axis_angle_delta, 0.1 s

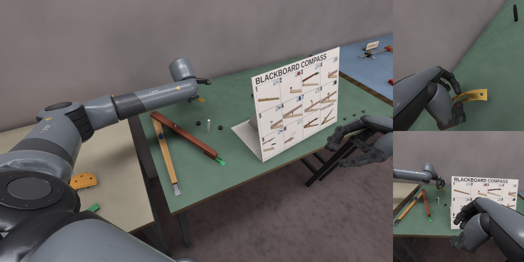R 454 -153 243, -25 44 -86, 87 49 0, 25, tips 16 26 124, 25 67 125, 6 68 125, -13 40 66. L 695 327 61, 2 1 -100, -92 -40 -2, 6, tips 17 -29 108, 25 -59 109, 6 -45 64, -14 -42 56. Base. Head 25 49. Camera 121 33 569, 60 28 -75, 42 -91 0

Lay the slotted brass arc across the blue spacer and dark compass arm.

right position: 0.0 0.0 0.0; gripper: 2.5; thumb: 0.0 0.0 0.0; index: 0.0 0.0 0.0; middle: 0.0 0.0 0.0; ring: 0.0 0.1 -0.1
left position: -1.1 -0.2 1.8; rotation: -0.01 0.02 -1.00 14.6; gripper: 0.0; thumb: 0.1 -0.6 -0.3; index: -0.1 0.5 -0.3; middle: 0.0 0.0 0.0; ring: 0.0 0.0 0.0
base: 0.0 0.0 0.0
